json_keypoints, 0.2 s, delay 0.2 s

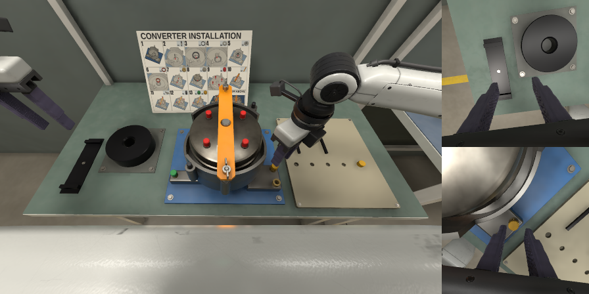R 371 -177 102, 0 0 -100, 57 -82 0, 32. L 425 437 192, 0 0 -100, -1 -100 0, 60. Base. Head 0 57. Camera 140 0 521, 54 0 -84, 0 -100 0
{"right": {"points": [371.3, -177.2, 221.7, 356.3, -155.1, 101.8, 386.4, -198.1, 101.6]}, "left": {"points": [425.0, 437.3, 311.8, 424.3, 397.2, 191.8, 424.9, 477.1, 191.7]}, "base": [0.0, 0.0, 0.000], "head": [-0.002, 1.000]}

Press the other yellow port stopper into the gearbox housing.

{"right": {"points": [379.0, -250.8, 217.7, 365.2, -225.0, 97.7, 391.2, -277.3, 97.7]}, "left": {"points": [425.1, 436.9, 311.9, 424.3, 396.9, 191.9, 425.0, 476.9, 191.9]}, "base": [0.1, -0.1, 0.000], "head": [0.000, 0.999]}
